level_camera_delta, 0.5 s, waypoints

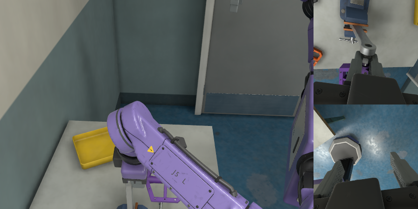R 307 377 1154, 0 100 0, 39 0 92, 94. L -38 553 459, 1 97 25, 6 -25 97, 18. Base. Camera 811, 0 60 80, 100 -1 0

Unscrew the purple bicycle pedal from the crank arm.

R500501502 L501504497612499494482 B500500500
